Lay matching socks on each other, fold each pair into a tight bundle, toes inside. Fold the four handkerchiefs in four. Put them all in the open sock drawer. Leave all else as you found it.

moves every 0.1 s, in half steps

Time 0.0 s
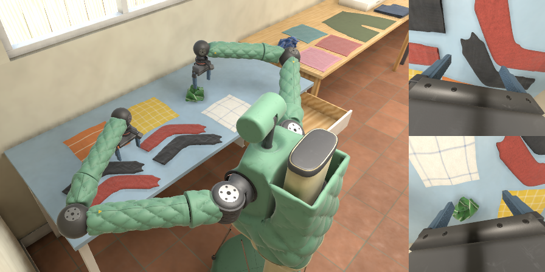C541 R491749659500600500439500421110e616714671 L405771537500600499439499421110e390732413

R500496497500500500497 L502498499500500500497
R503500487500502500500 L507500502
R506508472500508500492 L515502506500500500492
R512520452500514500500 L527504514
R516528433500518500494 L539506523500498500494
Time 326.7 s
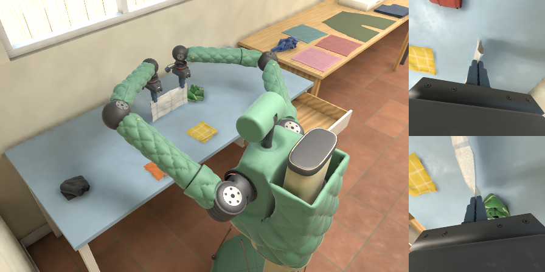C541 R460760667500600500430500571002e587721674 L424761632501600500429501571002e414689505

R434510520 L434510520e498540535
R436514523 L436514523e501544540
R440514525 L442514526e504544543
R452510523 L452514523e507540543
R468506518 L467508516e507532538
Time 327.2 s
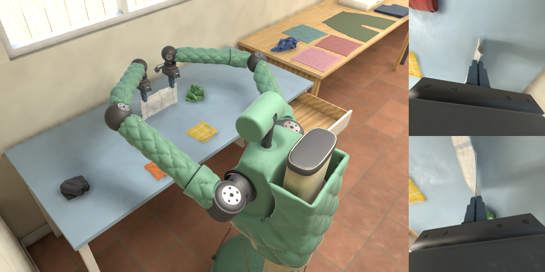C541 R445765674500600500430500571002e572721672 L409765639501600500429501571002e414695511

R485502510 L485502507e505528529
hold
hold
L500498497
hold
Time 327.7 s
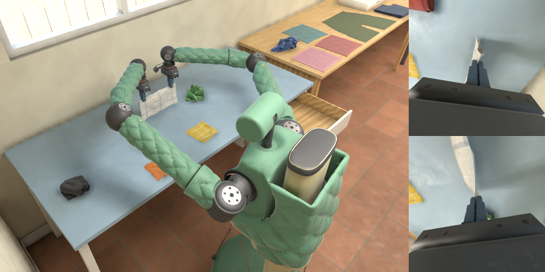C541 R444765675499600500430500571002e570722672 L408766639501600500429501571002e414697512

hold
hold
hold
hold
hold
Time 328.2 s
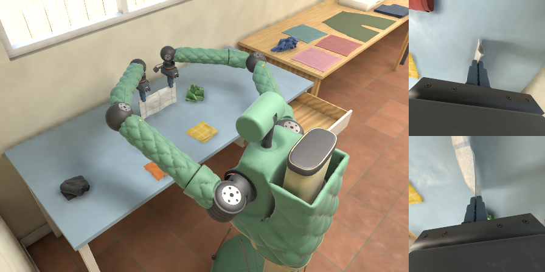C541 R444765675500600500430500571002e570722672 L408766640501600500429501571002e414697512

R502504493 L503504495
R505512491 L507512492
R512522486 L512522486
R516526482 L516526482501502502500
R519528479504500502500 L519528479504502505500
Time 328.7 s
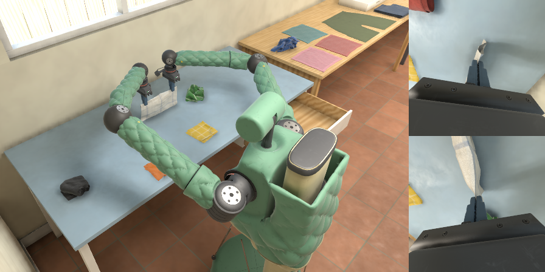C541 R446770673500600500430499571002e573724673 L410771637500600500430500571002e413698510

R521524478507500505500 L520524477508500507500
R522522477509500508500 L521522475508500507500e492502486
R521520475508500509500 L524520476508500507500
R524522476506500508500 L524522476506500508500
R522522477506500508500 L521522475508500507500
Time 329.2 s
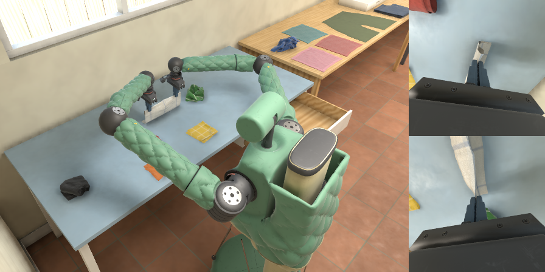C541 R452777667493599507430490571002e581727674 L416778631493600507430491571002e410695504

R521522475509500508500 L521522475510500510500
R521520475512500511500 L521518475512500511500
R523520474512500511500 L524518476512500511500e500492490
R524518476512500511500 L524518476512500511500
R522518477512500511500 L524518476512500511500
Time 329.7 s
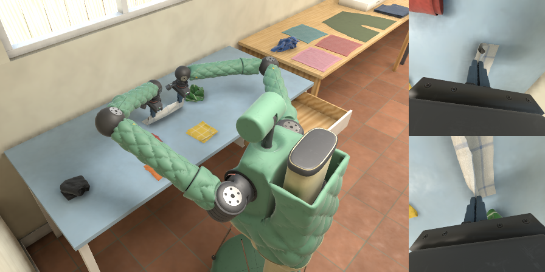C541 R457782662485598516431478569002e589730675 L421783626485598516432478570002e409691498

R522520477512500511500 L523520474512500511500
R521518475510500512500e521508501 L524520476512500511500
R523518474512500511500e525510503 L522518477512500511500
R524518476512500511500e525514503 L523518474512500511500
R523518474512500511500 L524518476512500511500
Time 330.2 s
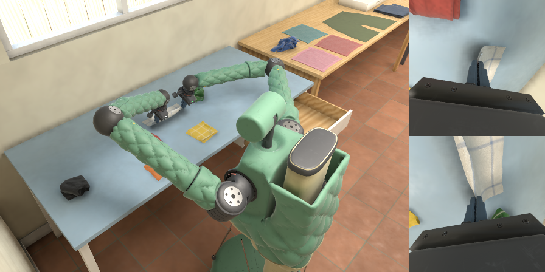C541 R463789656474593527435463566002e598732676 L427789620474593527435463566002e409687494

R523518474513500513500 L524520476512500511500
R521516475513500513500 L522518477512500511500e508492507
R522518477512500511500 L524516476512500511500e506494508
R524518476512500511500 L523516474512500511500e505500509
R523518474510500510500 L523518474510500510500
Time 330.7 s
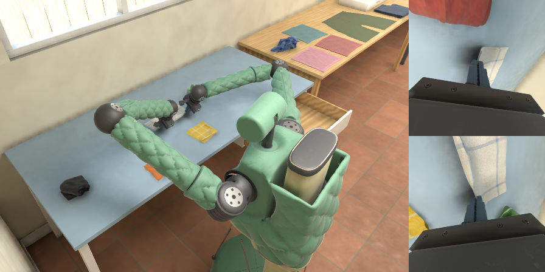C541 R469794650464586536440449561002e604736676 L433795614465587536439450562002e411683492

R523518474509500508500 L523520474508500509500
R518514481505500506500 L519516479506500508500
R514510486504500505500 L514510486
R508504491 L508504491504500502500
hold
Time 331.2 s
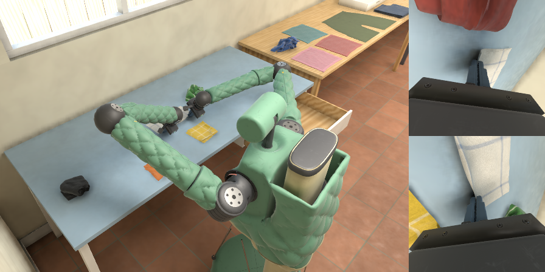C541 R472797646461583539442445559002e608739676 L436798611462583540442445559002e411684493

R500496497501500502500
hold
hold
R496494501500500500516 L497494503500500500516
R493490503 L493490503
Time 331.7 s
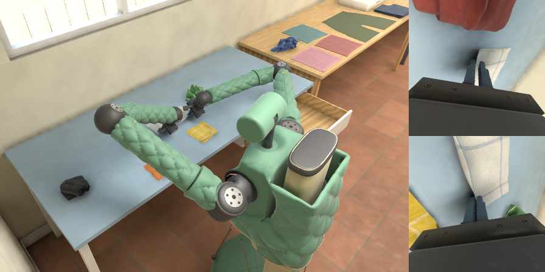C541 R472797647460583540442444559015e608739676 L436797612461583540442444559017e411684493

hold
L500496497
R507488492 L510492490
R512480486502500499500 L517482483
R516464482499496496500 L516466482496502498500e509482495
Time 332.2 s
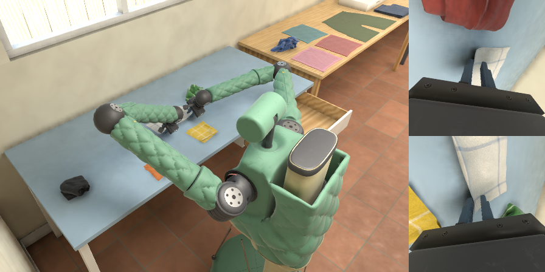C541 R472795646461583540442444559018e608738675 L437796610462583540442445559018e411683491

R516456482497492493504 L510452487492506496504e511474488
R514458489496484485500 L501448494484512493500
R511466494492478478507e496476498 L493454501477516488506
R509468498491474473500 L485452507475520484500
R510468500490474475504 L482452512473522483503
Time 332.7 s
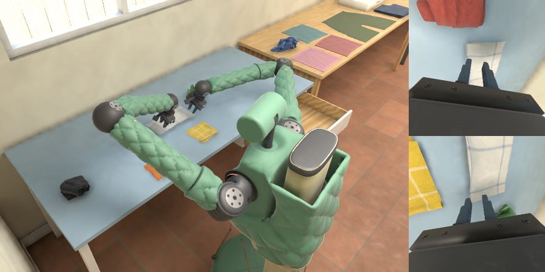C541 R476785644469591529424459550029e609732675 L436783610474592529446462575028e412677487

R512472498490474475500 L477456513473520483500
R512472498491474473500 L477460516473522486500
R507480497494472477500 L476472514477524488500e489536527
R506486495495472481504 L480486514481528489504e488540530
R502492496499472486500 L481494515487532493500e487542528
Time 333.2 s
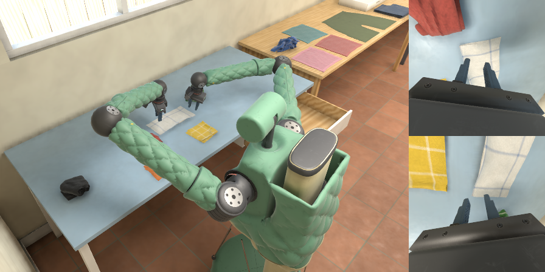C541 R478781644483597516408478532033e607728675 L431777614490599512461485591032e409683489

R499492493502468490500 L482498519491536495500e487546528
R495494491502466493500 L482498525493536495500e489546532
R494494489502468493503 L481500528495536497504e492546538
R491494489502468493500 L479500532495536497500e494546543
R490496488502468493500 L481500533493536495500e498546545
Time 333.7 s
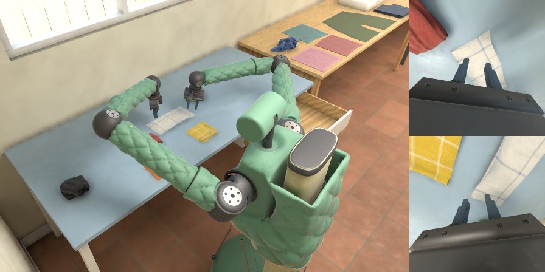C541 R476780642485598514401484503036e604727675 L426777622498600507492493599036e407692495

R489496486502468493500 L482498535493536495500
R489496486502468493504 L485500535495536497503
R489494486502466493500 L486498534495538497500
R487496484502466493500e469494499 L489500532493538495500e511542555
R486496486502468493500 L493498529493536495500
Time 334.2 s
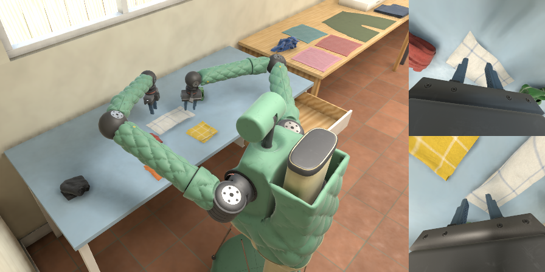C541 R473780639487599511404491474040e599726675 L422778632504600500525499597039e408701505

R486496486502468493504 L497500525495536497504
R485496484502468493500 L504500525495536497500
R479498481502466493500 L512500524495536497503e518534555
R464500475503466495500 L527506530495536494500e525534560
R451502471503466495505 L537510537497536493503e529538564
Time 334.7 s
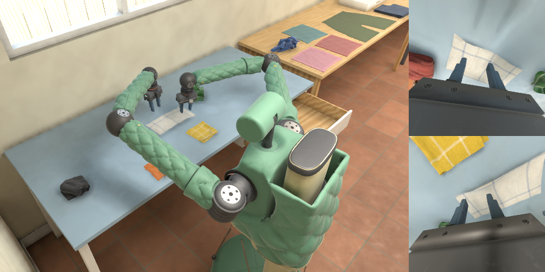C541 R466780635490599510416497446049e591725675 L426779639507600493555501584049e412706515

R441504468505468496500 L546516538498532494500e530540566
R439506469503472497500 L548516534498528494500e528540557
R450506473502478499500 L543512522499522496500e523534548
R464504480502484499500 L534508514499516496500e519532539
R481500489 L519502505500508497500e513520526
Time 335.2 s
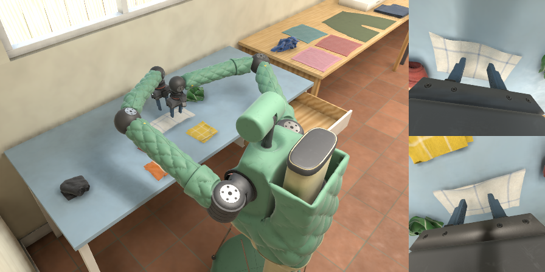C541 R454782629491599510429500430049e576724673 L436783646510599490571500571049e417712525

Le508518519
hold
hold
R499508498500498500500 L500508497
R496520501 L497520497
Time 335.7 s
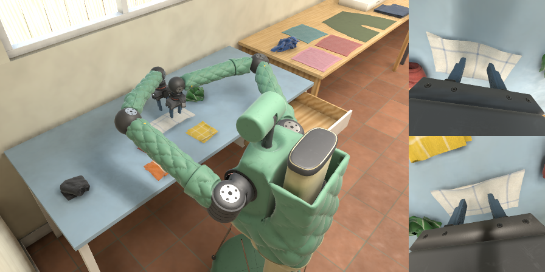C541 R453784629490599510429500429049e574724673 L436785646511599490571500571049e417713526

R495534504500496500500 L496534498500498500500
R494542505500496500500 L495542497500496500500
R495548504500496500500 L497548497500494500500e503536516
R497548503500494500500 L499548496501494502500e503534516
R500538500501496502500 L500538497e505532519
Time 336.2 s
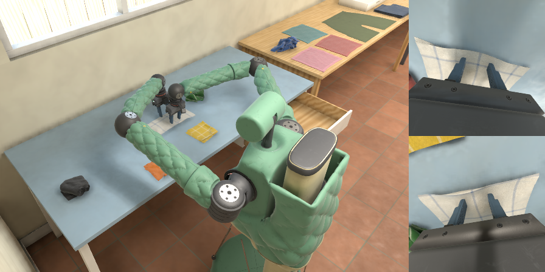C541 R452796631490599509432500427049e573730674 L435796646510599490568500573049e416718527

R500528497 L502528496e504530515
R500514497 L500514497
hold
hold
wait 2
R500496497
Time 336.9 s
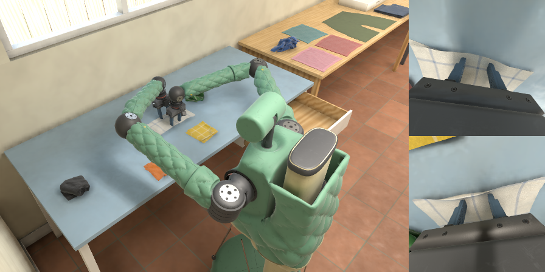C541 R452799631490599510432500427049e573732674 L435799646510599491568500573049e416720527

R500498497
R500502497 L500502497
R499504498 L500504497
R499506498
hold
L500506497
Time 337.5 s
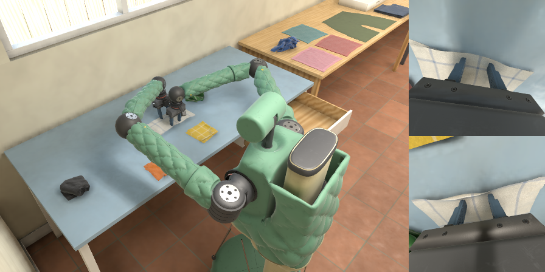C541 R452799631490599510432500427049e573732674 L435799646510599491568500573049e416720527

hold
R500508497
hold
R500506497
R500506497500500500495 L502504496500500497494
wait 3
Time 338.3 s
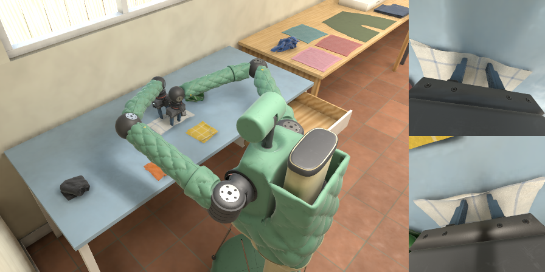C541 R452799631490599510432500427044e573732674 L435799646511599490568500573043e416720527

R502504499
hold
R500506497500500500494 L500504497500500500495
hold
hold
hold
